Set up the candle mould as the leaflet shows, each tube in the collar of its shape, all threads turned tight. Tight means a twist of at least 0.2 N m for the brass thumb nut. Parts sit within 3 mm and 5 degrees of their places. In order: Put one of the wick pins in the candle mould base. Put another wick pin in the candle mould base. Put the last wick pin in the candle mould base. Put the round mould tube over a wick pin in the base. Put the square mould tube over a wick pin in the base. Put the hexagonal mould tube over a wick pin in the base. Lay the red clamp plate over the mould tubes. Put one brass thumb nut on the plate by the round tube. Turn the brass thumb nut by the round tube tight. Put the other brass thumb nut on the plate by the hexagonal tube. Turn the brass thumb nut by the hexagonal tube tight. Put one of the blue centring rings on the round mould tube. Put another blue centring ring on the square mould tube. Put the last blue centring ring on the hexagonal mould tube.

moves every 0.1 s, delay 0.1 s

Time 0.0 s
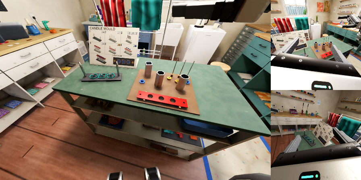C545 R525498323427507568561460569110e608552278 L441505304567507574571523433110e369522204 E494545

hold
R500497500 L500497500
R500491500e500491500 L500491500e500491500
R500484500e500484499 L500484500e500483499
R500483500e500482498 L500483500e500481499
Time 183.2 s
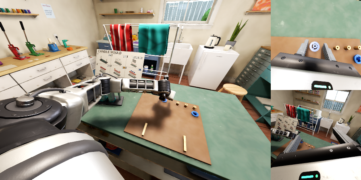C538 R584502270501507600592460502110e607555177 L549607367535577553584501445050e458560337 E541538

L499508500
hold
hold
L500500500
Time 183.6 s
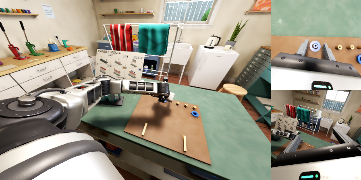C538 R584502270501507600592460502110e607555177 L549610367535577553583500444050e458561337 E541538

hold
L500500500500500500460
L500500500500500500460
L500500500500500500460
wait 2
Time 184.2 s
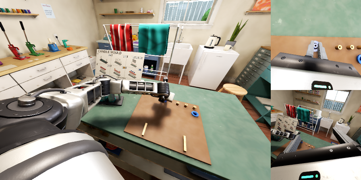C538 R584502270501507600592460502110e607555177 L549610367535577553583500444014e458561337 E541538

hold
L499488500
L497476500500499500500
L488467499500498500500
L476464499500497500500
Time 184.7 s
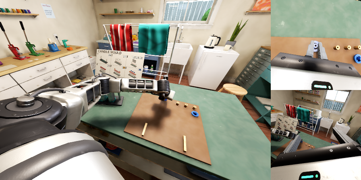C538 R584502270501507600592460502110e607555177 L548604367535577553584500445014e457559338 E541538

L464468499500495500500
L457473498500493500500
L454477498500493500500e463482498
L453478498499493501500
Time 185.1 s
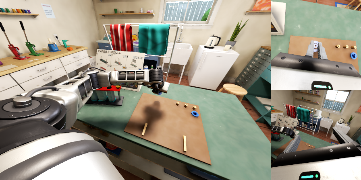C538 R584502270501507600592460502110e607555177 L534590366531577556587500451014e445553339 E541538

L453478498499492501500
L453479498500492500500
L452480498500493500500
L451481498499493500500
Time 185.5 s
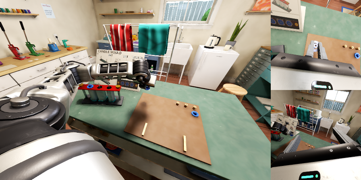C538 R584502270501507600592460502110e607555177 L513580366525577559592500461014e428545336 E541538

L450483498499492500500
L450485497500492501500
L450487497500493501500
L449489498500493500500
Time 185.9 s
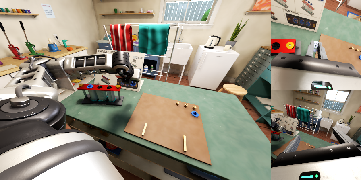C538 R584502270501507600592460502110e607555177 L494573365519577561595500470014e410536326 E541538

L449491498500493500500
L449492497500493500500e468481455
L449493497499493500500
L449494497499493500500
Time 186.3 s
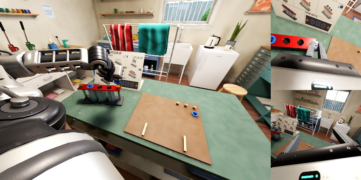C538 R584502270501507600592460502110e607555177 L469568364511577563598500482014e393527308 E541538

L452495497500493500500
L457496498500494500500
L466503498500495501500
L475509499500496501500
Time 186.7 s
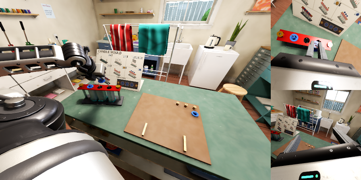C538 R584502270501507600592460502110e607555177 L447566364505577563600500492014e385521288 E541538

L486513500500497500500
L494513500500497500500
L499508499
hold
